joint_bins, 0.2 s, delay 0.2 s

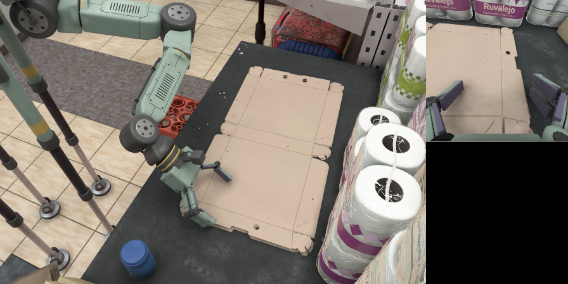R joints 17 78 100 113 -26 -80 86, 464 -570 18, 49 -58 -65, -71 -70 8, 120. Torso joints 578. Camera 319 -957 735, 22 60 -77, 91 -41 -6

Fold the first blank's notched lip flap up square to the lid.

128 128 128 128 128 128 128 255 128
